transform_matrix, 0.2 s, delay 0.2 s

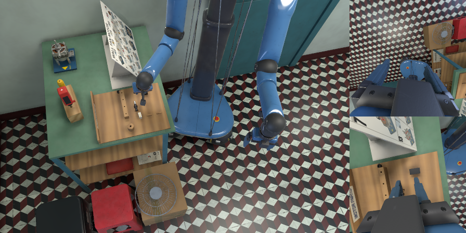R 330 -356 97, -31 -21 -93, -40 91 -7, 35. L 594 232 219, 0 0 -100, 0 -100 0, 94. Base. Camera 1103 -108 1356, -46 -3 -89, -15 99 4
right matrix: -0.864 -0.398 -0.308 0.330 -0.347 0.914 -0.210 -0.356 0.365 -0.075 -0.928 0.097; gripper: 0.035
left matrix: 1.000 0.000 0.000 0.594 0.000 -1.000 -0.001 0.232 0.000 0.001 -1.000 0.219; gripper: 0.094
base: 0.000 0.000 0.000

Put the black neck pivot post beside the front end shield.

right matrix: -0.836 -0.400 -0.376 0.381 -0.359 0.916 -0.177 -0.382 0.416 -0.013 -0.909 0.093
left matrix: 1.000 0.000 0.000 0.594 0.000 -1.000 0.000 0.231 0.000 0.000 -1.000 0.219
